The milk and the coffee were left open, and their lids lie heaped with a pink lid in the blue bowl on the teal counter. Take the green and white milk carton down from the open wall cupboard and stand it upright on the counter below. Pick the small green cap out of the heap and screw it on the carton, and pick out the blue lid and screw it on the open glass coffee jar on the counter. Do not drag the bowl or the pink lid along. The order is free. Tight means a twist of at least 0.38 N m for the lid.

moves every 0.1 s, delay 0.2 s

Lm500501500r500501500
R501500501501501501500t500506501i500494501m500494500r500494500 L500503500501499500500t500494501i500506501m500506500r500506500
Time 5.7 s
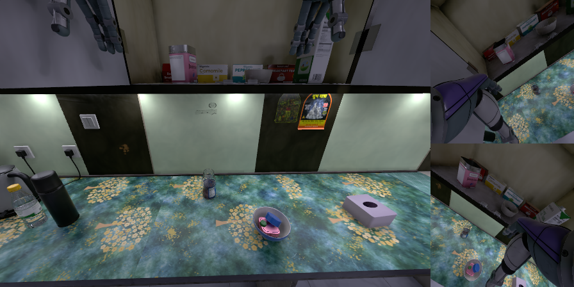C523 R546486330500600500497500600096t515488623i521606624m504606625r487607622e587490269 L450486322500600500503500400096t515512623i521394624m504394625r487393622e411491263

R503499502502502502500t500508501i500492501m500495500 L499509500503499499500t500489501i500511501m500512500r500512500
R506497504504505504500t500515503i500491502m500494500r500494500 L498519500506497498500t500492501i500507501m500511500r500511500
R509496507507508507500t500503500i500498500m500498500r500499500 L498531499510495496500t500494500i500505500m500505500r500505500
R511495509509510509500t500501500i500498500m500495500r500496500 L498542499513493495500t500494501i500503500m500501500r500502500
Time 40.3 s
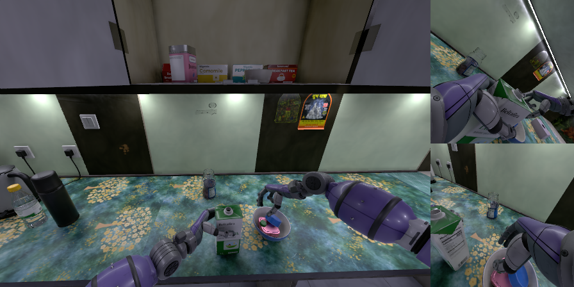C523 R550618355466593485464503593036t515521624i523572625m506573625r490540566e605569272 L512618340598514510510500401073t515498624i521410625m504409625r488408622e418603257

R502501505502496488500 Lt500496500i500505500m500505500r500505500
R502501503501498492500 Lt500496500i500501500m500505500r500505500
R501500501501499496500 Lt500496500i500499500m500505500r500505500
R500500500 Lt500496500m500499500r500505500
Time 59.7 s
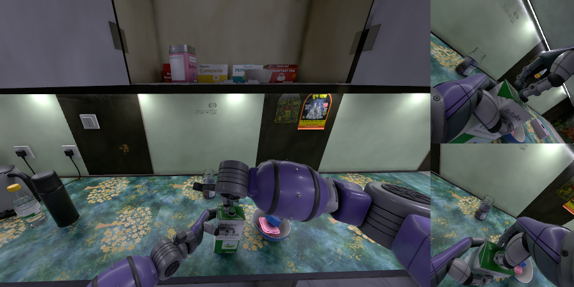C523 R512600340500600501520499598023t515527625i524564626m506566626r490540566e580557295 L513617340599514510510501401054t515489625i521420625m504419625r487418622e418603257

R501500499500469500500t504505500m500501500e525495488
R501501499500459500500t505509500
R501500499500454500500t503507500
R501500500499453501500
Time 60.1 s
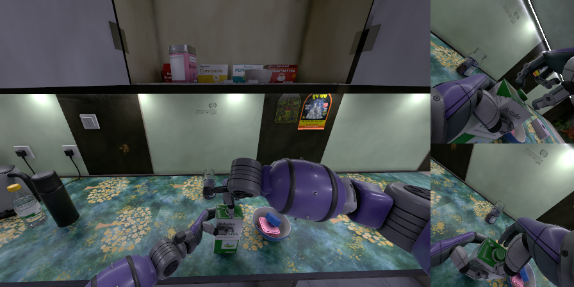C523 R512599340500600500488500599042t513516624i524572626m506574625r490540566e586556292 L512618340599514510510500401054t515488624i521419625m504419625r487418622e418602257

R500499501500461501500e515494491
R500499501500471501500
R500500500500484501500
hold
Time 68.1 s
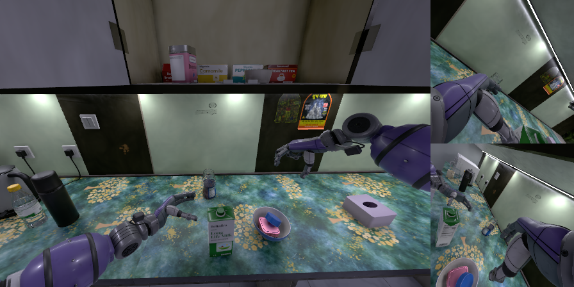C523 R567574358486598512425481564074t515502625i524591625m506591625r490540566e613548270 L480608353597515519520499402096t515512623i521394624m504394626r487393622e398583260

L488474550499490502500
L488472551499490502500
L489475550499490502500
L489475549500490502500
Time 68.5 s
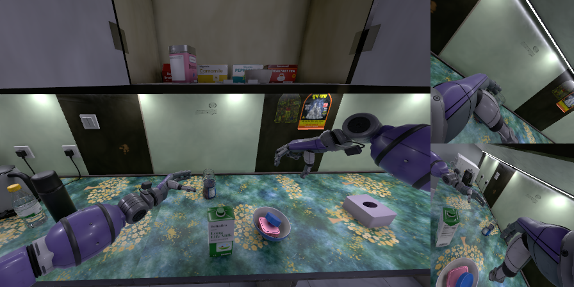C523 R567574358486598512425481564074t515502625i524591625m506591625r490540566e613548270 L474597374593518532533499406096t515512623i521394624m504394626r487393622e403578270

L489476547500490501500
L491482536500492501500
L495489523499495501500
L497495512
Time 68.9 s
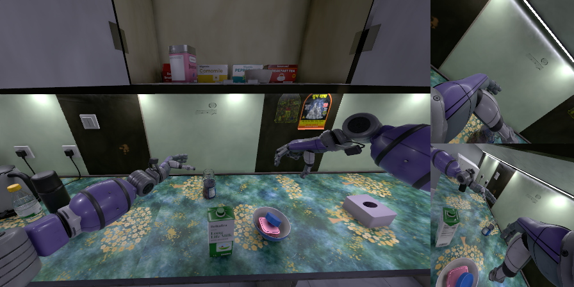C523 R567574358486598512425481564074t515502625i524591625m506591625r490540566e613548270 L470587394588520544545500411096t515512623i521394624m504394626r487393622e411571281

hold
hold
hold
hold
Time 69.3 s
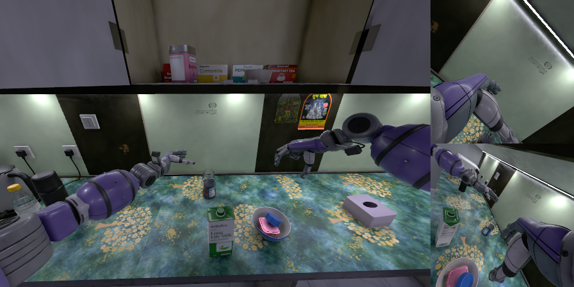C523 R567574358486598512425481564074t515502625i524591625m506591625r490540566e613548270 L469585399586521546547499412096t515512623i521394624m504394626r487393622e415567285

hold
L500500500
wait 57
R500504500 L500504500
R500511500499500500500e499515503 L500512500e500516500
R500519501e499529505 L501521500499500500500e498530500
R500525501499500500500e500537506 L501527500e496539500
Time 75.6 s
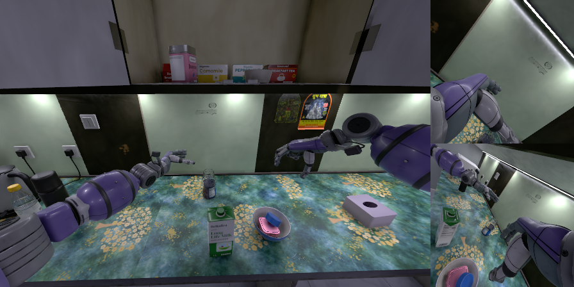C523 R567574358486598512425481564074t515502625i524591625m506591625r490540566e613548270 L469585399586521546548500412096t515512623i521394624m504394626r487393622e415568285

R500524500e501538505 L500524501e496538500
R500526499e500538504 L499526500e497538500
R500525500500500500500e500536504 L499525500e498536500
R500523500e500532504 L500522500e498534500
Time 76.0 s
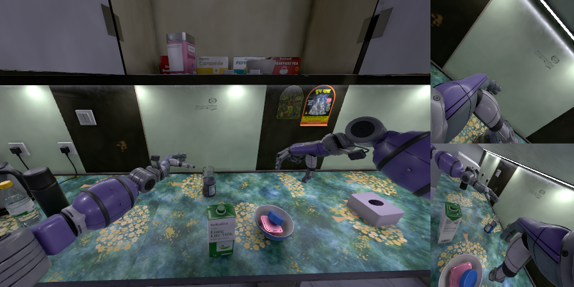C523 R568576354486598511425482564074t515502625i524591625m506591625r490540566e613553268 L469587394586521546548499412096t515512623i521394624m504394626r487393622e414573281

R500520500e500529503 L500519500e498531500
R500519500e500527503 L500518500e498529500
R500519500e500528503 L500519500e499529500
R500519500e499528503 L500519500e499528500
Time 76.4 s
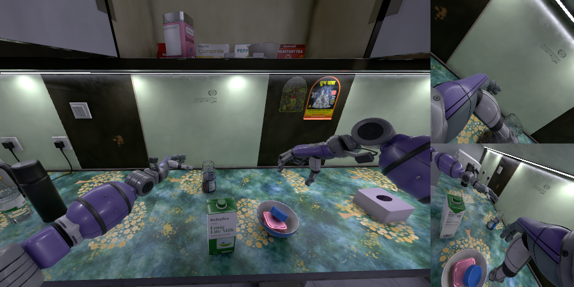C523 R568575350486598511426482564074t515502625i524591625m506591625r490540566e613557265 L469587390586521546548499412096t515512623i521394624m504394626r487393622e413577277

R500520500e499528503 L500520500e500527500
R499520500e499527502 L500519500e500526500
R499519500e499525502 L501519500e500525500
R500519500e499525502 L500518500e500524500
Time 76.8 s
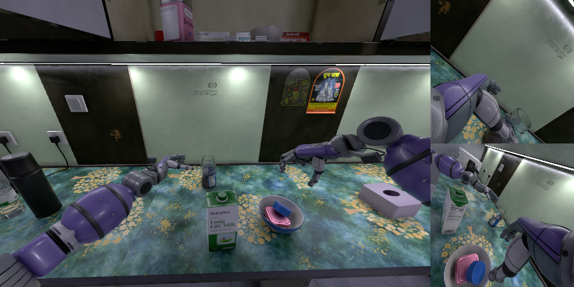C523 R568574348486598511425482564074t515502625i524591625m506591625r490540566e613560264 L469585388586521546548499412096t515512623i521394624m504394626r487393622e413580275

R501520500501500500500e499526502 L500519500e500525500
R500519500e499526502 L500518501501500500500e500525500
R500519500e498527503 L500519500e500526500
R500515500e497526505 L500514500e500524501
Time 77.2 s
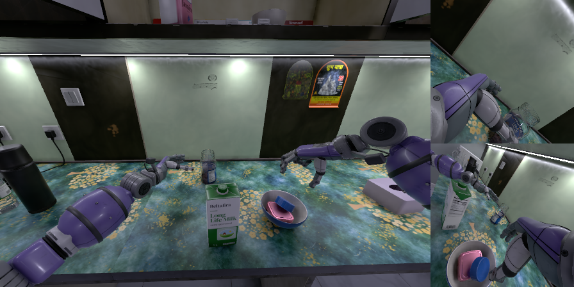C523 R568573346486598511426482564074t515502625i524591625m506591625r490540566e613561263 L469584386586521546548499412096t515512623i521394624m504394626r487393622e413580272

R500510500e497520504 L500509500e500518500
R500503500e497510503 Le501508500
Re498503501
hold
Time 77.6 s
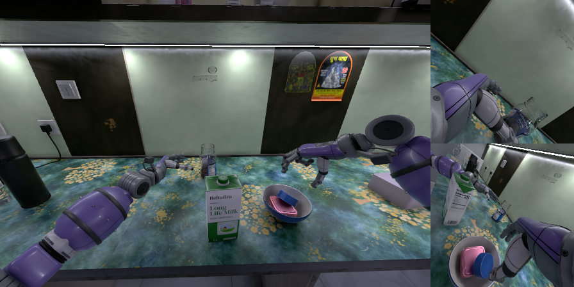C523 R568571344486598512425482564074t515502625i524591625m506591625r490540566e612563262 L469582384586521546548500412096t515512623i521394624m504394626r487393622e413582271

hold
hold
hold
hold
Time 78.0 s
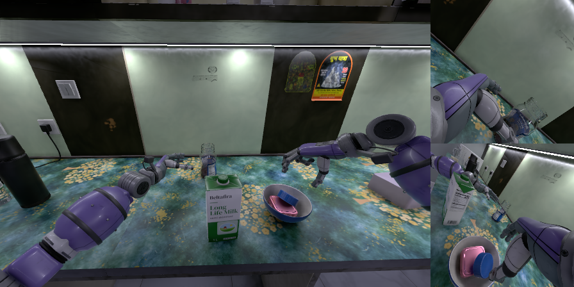C523 R568571344486598512426481564074t515502625i524591625m506591625r490540566e611563263 L469582384586521547548500412096t515512623i521394624m504394626r487393622e414582271

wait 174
R499504500 L503502501
R499510501 L506504503
R498519502 L512509506
R497527503501500501500 L517512509
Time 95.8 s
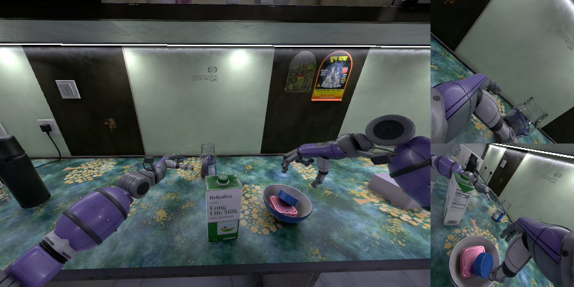C523 R568572344486598512426481564074t515502625i524591625m506591625r490540566e611564263 L469583384586521547548500412096t515512623i521394624m504394626r487393622e414582271

R496534503 L523516512
R496535503 L527517514
R496529503 L528514514
R497523503 L527508514
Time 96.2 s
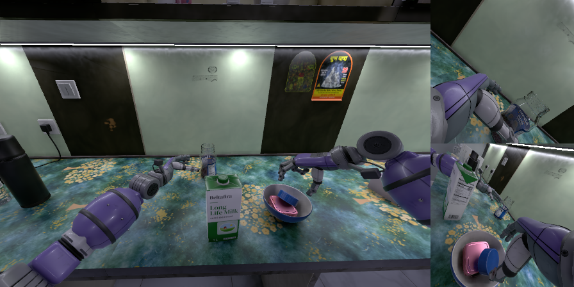C523 R567582345485598512426481564074t515502625i524591625m506591625r490540566e611568260 L476587388586521546547500412096t515512623i521394624m504394626r487393622e421583274

R497518502 L526504514
R498514502 L524503513
R498510501 L521502512
R499506501 L516501510
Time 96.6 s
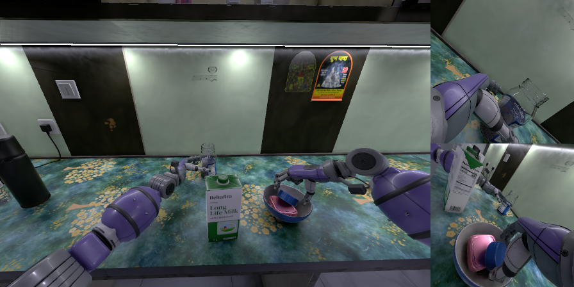C523 R565592346485598513426480564074t515502625i524591625m506591625r490540566e610572259 L487591394586521546547500412096t515512623i521394624m504394626r487393622e432583280

L511500507
R500501500 L507500504
L504500502
hold
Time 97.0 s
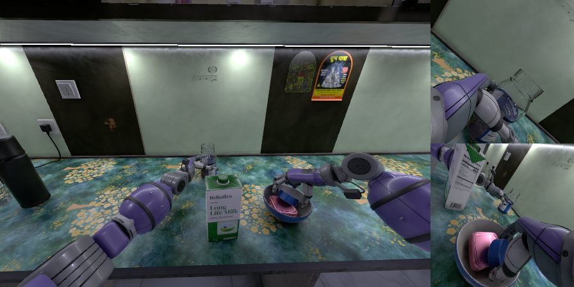C523 R565595347485598513426480564074t515502625i524591625m506591625r490540566e609573259 L494592397586521546547500412096t515512623i521394624m504394626r487393622e440580284

hold
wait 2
Ri500499500m500499500 Lt500497501i500502501r500501500
Rt500506500i500494500m500494500 Lt500490502i500510502m500505500r500505500
Rt500511500i500489500m500489500 Lt500491501
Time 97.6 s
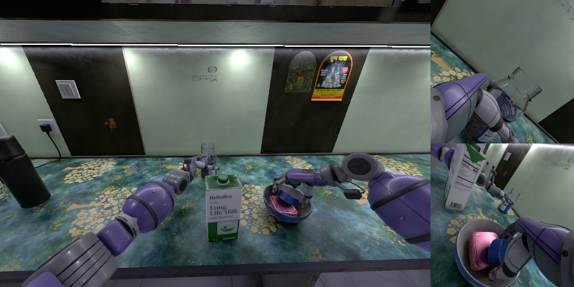C523 R565595347485598513426480564074t515502625i524591625m506591625r490540566e609573259 L495592398586521546548500412096t515512623i521394624m504394626r487393622e441579284

Rt500507500i500497500m500497500 Li500506500r500504500
Rt501521498i499491500m500491499r500501498 Lt500496500i501503500m500504500r500504500
Rt503538492i498483498m500483496r500500497 Lt500495500i501503500m500504500r500504500
Rt504546488i498477497m499477494 Lt500494500i500505500m500504500r500504500
